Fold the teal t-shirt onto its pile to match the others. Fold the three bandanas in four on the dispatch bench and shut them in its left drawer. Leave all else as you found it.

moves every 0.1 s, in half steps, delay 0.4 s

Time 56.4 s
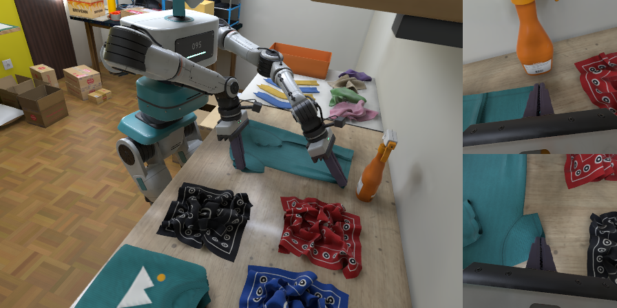C536 R520650442526596487457500410002e450552409 L601649428559576472457500410003e542588519

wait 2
Re495516491
Re489540481
Re486562473
Re482584466
Re485572476 L499510498501500502500
R499506498500500500500e486576479
Re486568484
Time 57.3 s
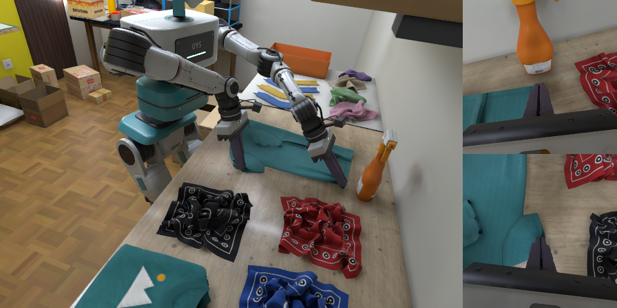C536 R521650442526596487457499410002e449557407 L601649428559576472457500410003e542588519

R499502498e490552491 L500508500
R501486504498500501500e504520501 L501502502497500503500
R506468511496500501500e515490505 L501494504495500504500
R508454516496500501500e523480511 L505488507493500505500
R509454520497500503500 L505482509493500505500
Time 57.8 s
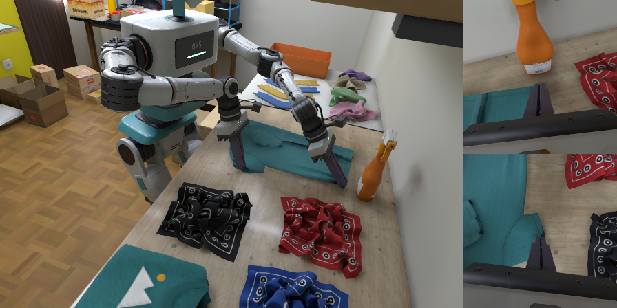C536 R520650442527595488457500410002e446572403 L601649428559576472457500410003e542588519

R512456523 L505484509493500505500
R513458525498500501500 L506486511492500503500
R514460529496500501500 L507486513492500503500
R516462533496500501500 L507484513493500505500
R517466536496500501500 L507486513493500505500
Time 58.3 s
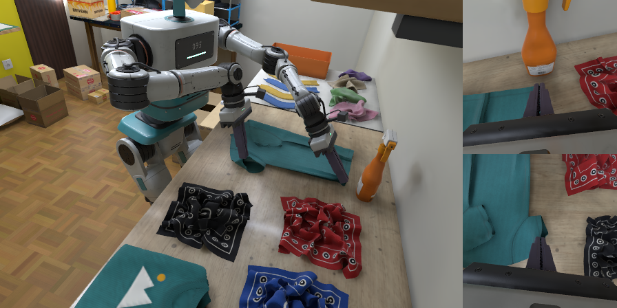C536 R523639446525596485457497410002e451570405 L602646430556577468457493410003e548587524

R517468536 L507488514494500502500
R520472540498500501500 L507488514494500502500
R519476542497500503500 L508488516493500505500
R521478541 L508490516493500505500
R522482543498500501500 L509492518492500503500
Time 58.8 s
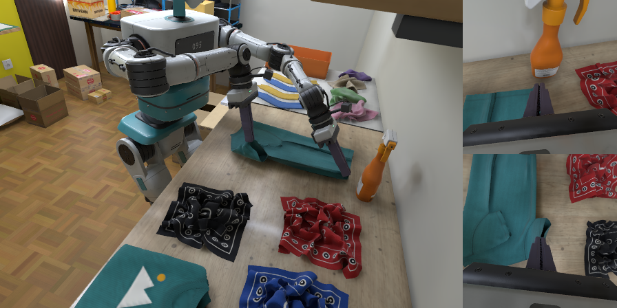C536 R526630454524595482457494410002e459565410 L604642433554576463457487410003e553586531

R522486545497500499500 L508494516492500503500
R522490545496500501500 L508496516493500505500
R520496546496500501500 L509496518493500505500
R520500546 L509498518494500502500
R522504543498500501500 L508500516494500502500
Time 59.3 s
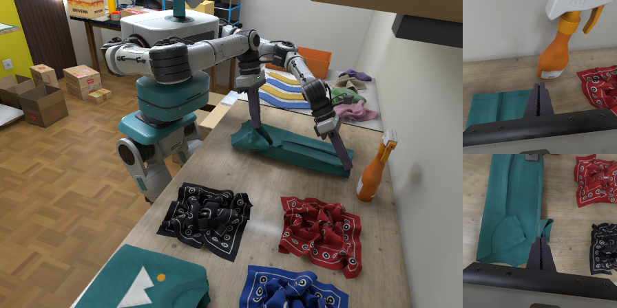C536 R532624466523595480457491410002e470560418 L606639438552575458458480412003e558585539

R522508543498500501500 L508502516493500505500
R522514543496500501500 L510502516493500505500e510498528
R521516541 L508502516492500503500
R518520540498498501500 L507504514492500503500
R518524538498498501500 L507508514493500505500
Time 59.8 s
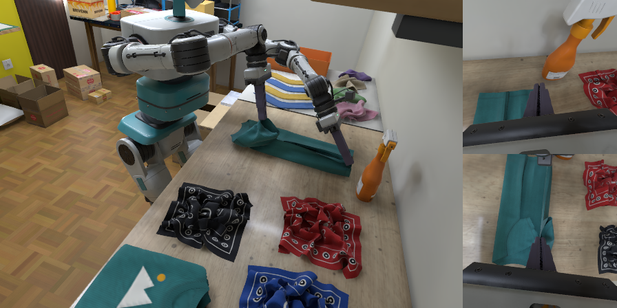C536 R538623478521595477457488411002e480558430 L608639442549574454459473413003e562586547

R516528535496500501500 L507508514495500504500
R516530533 L506508511494500502500
R515534531498500501500 L506510511492500503500
R514536527498500501500 L506512511492500503500
R512538523496500501500 L505512509492500503500
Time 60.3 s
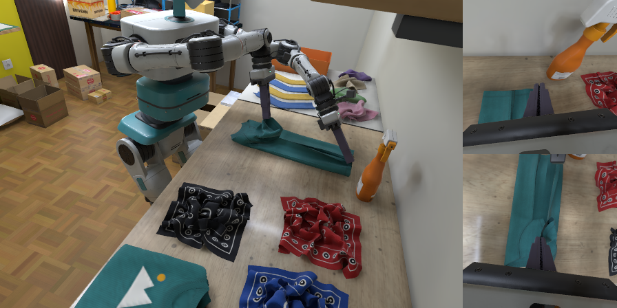C536 R543629489520595475458485411002e488560442 L610640446547572449460466415003e564587554

R509540520 L503512508493500505500
R508542516498500501500 L503514508493500505500
R507538513498500501500e511528519 L502514506494500502500
R503522508 L501508502496500501500
hold
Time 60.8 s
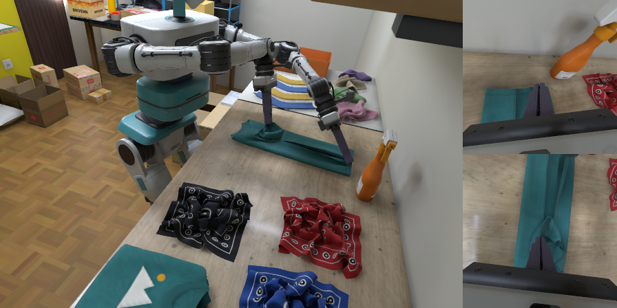C536 R547638497519594472457482411002e494565452 L611643449545570444461460417003e565590559

R500500500
hold
R502500499498500501518 L500500500500500500517
R500500500 L500500500
hold
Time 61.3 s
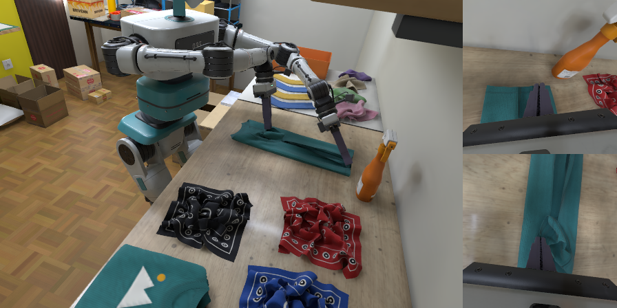C536 R547645499518594471458481412002e496570456 L612645450544569442461456419003e565592562

hold
hold
hold
hold
hold
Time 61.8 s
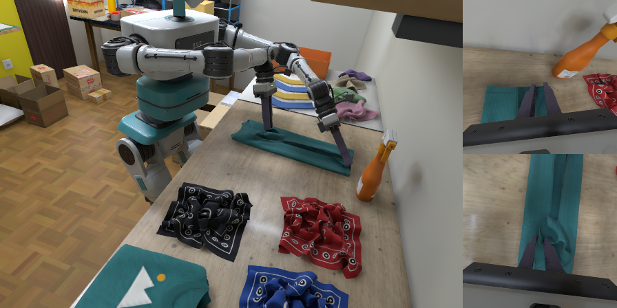C536 R548645499518594470458480412020e496570456 L612645450544569442461456419020e565592562

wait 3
R501500502502500499500 L501500504502500499500
R503500503504500499500 L503500508506500498500
R505500507507500495500 L504500511507500495500
R506500511509500495500 L505500515509500495500
R506500511509500497500 L507500519511500494500
R507500513511498496500 L507498521513500493500
R507500513511498494500 L507496521514500493500
R507498513511500494500 L504492518515500495500
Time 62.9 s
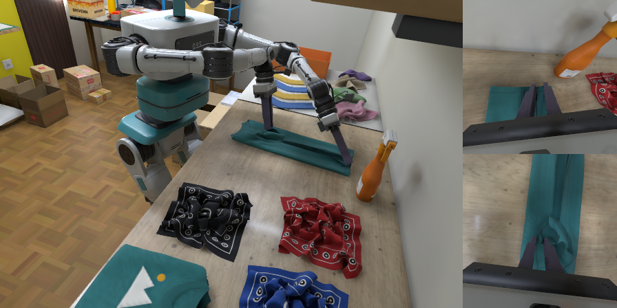C536 R548645500520594473457484411020e496570455 L612645452545570445461460417020e566592562

R507498513511500494500 L497486516513500495500
R506496511511500494500 L495480515513500493500
R500486506 L495476515513500493500
R497474503 L494476513513500493500
R494468502 L494476513513500493500
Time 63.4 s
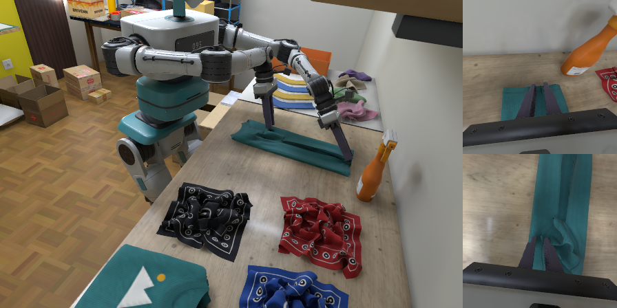C536 R550644504525595483457495410020e495571452 L614644457549574454459473413020e566589562

R493466498 L492476513515500495500e500470487
R493464498 L494476513515500495500
R493466498 L494476513513500493500
R493470498 L494478513511500494500
R494474500 L495482510511500496500
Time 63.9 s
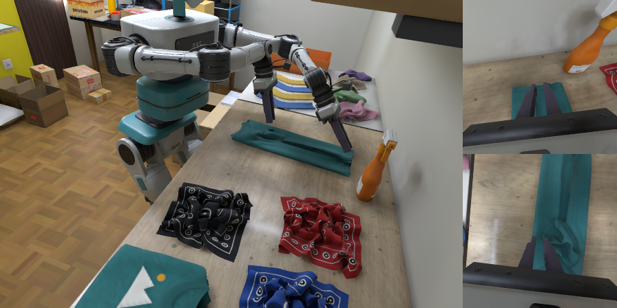C536 R550639505527595486457499410020e494569449 L612637461554576463457486411020e566584561

R497480499 L498488505508498497500
R497488499 L499492504506498498500
R500494500 L499496503
R500498500502500499500
hold
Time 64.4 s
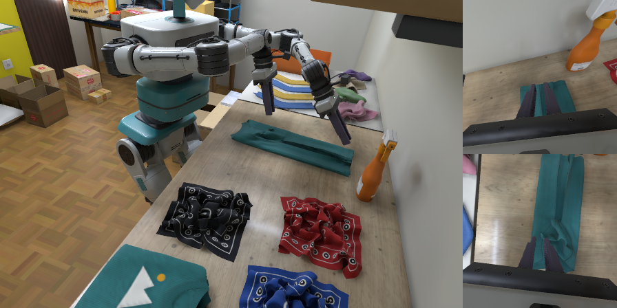C536 R548630505527595486457499410020e493565449 L611631464557577471457498410020e566578559

hold
R498506488500500500504
R493512475
R491518461
R489522451
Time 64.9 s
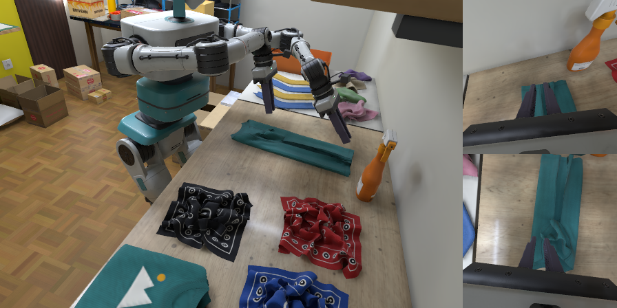C536 R548629504527595487457500410020e492564448 L610631465558577473457500410020e566577558

R489528451501500502500
R490532459
R495542474
R498550488
R499546498
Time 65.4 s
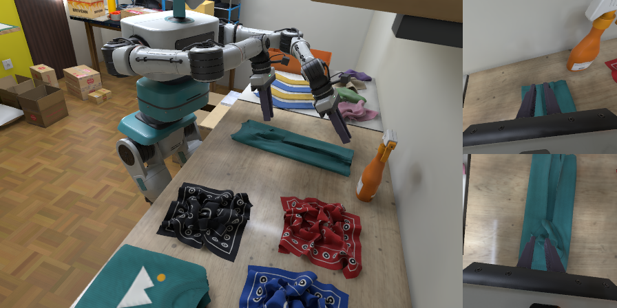C536 R546634495527595487457500410024e489566441 L610631465558577473457500410020e566577558

R500534500
R500520500
R500506500
hold
hold
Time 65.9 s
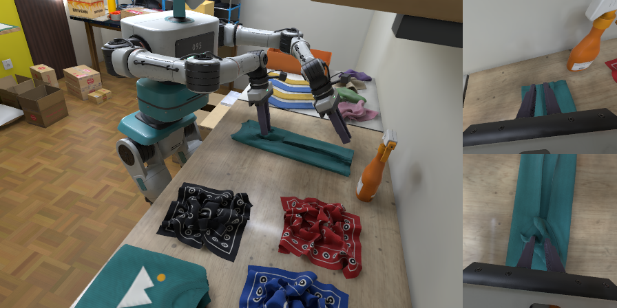C536 R545645490526596488457500410024e487572435 L611631465558577473457500410020e566577558

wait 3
R500500500500502500490
R500500500500502500490
R500500500500500500490
hold
hold
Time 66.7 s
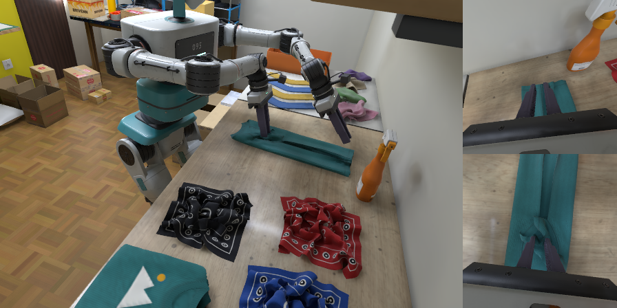C536 R545646490526596487457500410024e487573435 L610631465558577473457500410020e566577558

hold
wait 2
R500500500500500500493
R500500500500500500493
R500500500500500500495
hold
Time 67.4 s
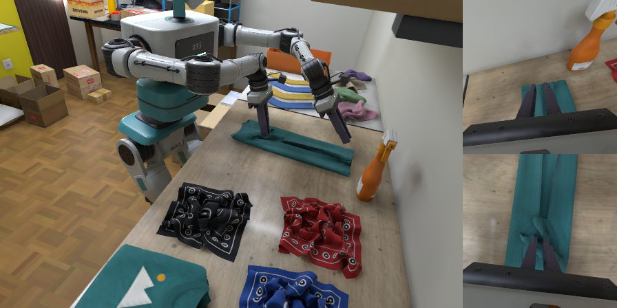C536 R545646490526596487457500410014e488573436 L610631465558577473457500410020e566577558

hold
hold
hold
hold
hold
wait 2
